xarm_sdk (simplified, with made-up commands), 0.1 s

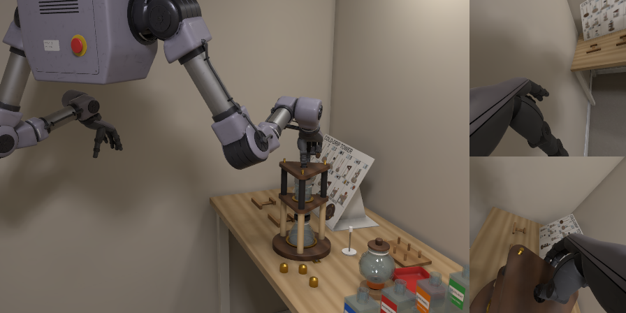R 511 -385 284, 0 0 -100, 96 27 0, 38, tips 15 20 124, 23 73 125, 5 73 125, -11 40 63, -27 38 57. L 333 306 291, 0 -1 -100, -100 0 0, 96, tips 15 12 123, 26 -105 124, 5 -106 125, -16 -106 122, -40 -102 103. Base. Camera -827 -835 706, 85 45 -27, 47 -88 -1
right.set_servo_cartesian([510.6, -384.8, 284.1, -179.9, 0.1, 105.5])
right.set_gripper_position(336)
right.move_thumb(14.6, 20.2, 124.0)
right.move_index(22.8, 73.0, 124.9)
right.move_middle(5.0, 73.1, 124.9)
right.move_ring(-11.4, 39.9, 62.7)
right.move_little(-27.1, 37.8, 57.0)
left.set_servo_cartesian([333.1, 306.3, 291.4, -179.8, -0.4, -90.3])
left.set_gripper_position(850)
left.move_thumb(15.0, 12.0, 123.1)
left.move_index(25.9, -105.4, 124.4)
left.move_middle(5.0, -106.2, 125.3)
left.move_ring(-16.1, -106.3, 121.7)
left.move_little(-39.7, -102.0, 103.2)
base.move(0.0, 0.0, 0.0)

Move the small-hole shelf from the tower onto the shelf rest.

right.set_servo_cartesian([510.6, -384.8, 285.6, -179.9, 0.1, 105.5])
right.set_gripper_position(201)
right.move_thumb(17.7, 48.1, 115.9)
right.move_index(21.9, 59.2, 121.9)
right.move_middle(5.0, 58.3, 119.9)
right.move_ring(-11.3, 39.9, 60.5)
right.move_little(-27.1, 37.8, 55.0)
left.set_servo_cartesian([333.2, 306.2, 291.4, -179.8, -0.4, -90.3])
base.move(0.0, 0.1, 0.0)
